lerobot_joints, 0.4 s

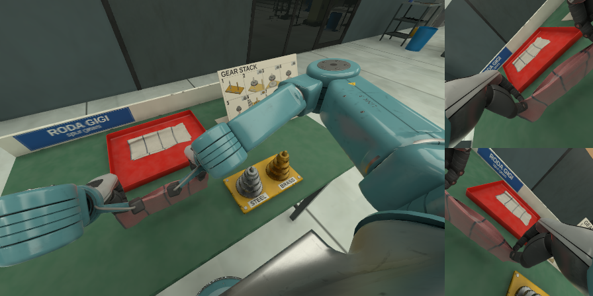R joints 98 35 -97 138 -132 95 -76, 408 -101 138, -1 0 -100, 100 -2 -1, 0, tips 16 38 123, 18 52 123, 6 45 62. L joints 91 35 -91 137 46 -98 98, 412 95 138, 0 0 -100, -100 2 0, 0, tips 17 -40 123, 17 -55 124, 6 -45 63. Torso joints 269. Base. Camera 153 -38 523, 60 -32 -73, -48 -88 0
{"right_j1.pos": 97.9, "right_j2.pos": 35.2, "right_j3.pos": -97.0, "right_j4.pos": 137.8, "right_j5.pos": -131.8, "right_j6.pos": 94.7, "right_j7.pos": -76.1, "right_grip.pos": 0, "right_thumb_x.pos": 16.5, "right_thumb_y.pos": 37.5, "right_thumb_z.pos": 122.8, "right_index_x.pos": 17.5, "right_index_y.pos": 52.3, "right_index_z.pos": 123.3, "right_middle_x.pos": 6.5, "right_middle_y.pos": 44.6, "right_middle_z.pos": 62.5, "left_j1.pos": 91.5, "left_j2.pos": 34.8, "left_j3.pos": -90.7, "left_j4.pos": 136.9, "left_j5.pos": 45.5, "left_j6.pos": -97.6, "left_j7.pos": 98.3, "left_grip.pos": 0, "left_thumb_x.pos": 16.8, "left_thumb_y.pos": -39.7, "left_thumb_z.pos": 122.9, "left_index_x.pos": 16.8, "left_index_y.pos": -55.1, "left_index_z.pos": 124.1, "left_middle_x.pos": 6.5, "left_middle_y.pos": -44.7, "left_middle_z.pos": 62.7, "t1.pos": 269.0, "forward.pos": 0.0, "left.pos": 0.0, "turn_left.pos": 0.0}

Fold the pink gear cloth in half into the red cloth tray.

{"right_j1.pos": 101.7, "right_j2.pos": 35.4, "right_j3.pos": -92.6, "right_j4.pos": 138.2, "right_j5.pos": -124.8, "right_j6.pos": 96.4, "right_j7.pos": -77.5, "right_grip.pos": 0, "right_thumb_x.pos": 16.9, "right_thumb_y.pos": 48.2, "right_thumb_z.pos": 118.8, "right_index_x.pos": 18.8, "right_index_y.pos": 43.9, "right_index_z.pos": 120.0, "right_middle_x.pos": 6.4, "right_middle_y.pos": 44.5, "right_middle_z.pos": 62.8, "left_j1.pos": 94.8, "left_j2.pos": 34.6, "left_j3.pos": -86.0, "left_j4.pos": 137.3, "left_j5.pos": 52.2, "left_j6.pos": -100.1, "left_j7.pos": 97.1, "left_grip.pos": 0, "left_thumb_x.pos": 16.7, "left_thumb_y.pos": -50.2, "left_thumb_z.pos": 118.9, "left_index_x.pos": 18.1, "left_index_y.pos": -45.0, "left_index_z.pos": 119.8, "left_middle_x.pos": 6.4, "left_middle_y.pos": -44.5, "left_middle_z.pos": 63.1, "t1.pos": 268.8, "forward.pos": 0.1, "left.pos": -0.1, "turn_left.pos": 0.0}
